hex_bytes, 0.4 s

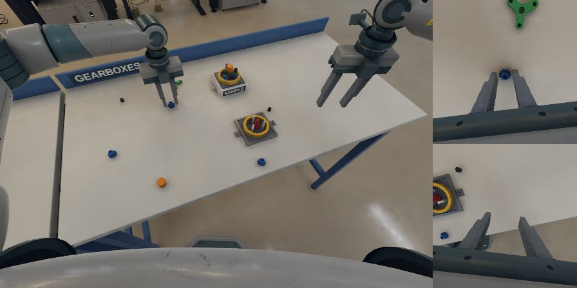R 350 427 422, 0 100 0, 100 0 -2, 60. L -176 539 535, 0 100 0, 94 0 35, 32. Base. Camera 565, 0 84 54, 100 0 0

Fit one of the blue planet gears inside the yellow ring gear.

8008008008008008008827FD8087FF8077FA801FFF800800800
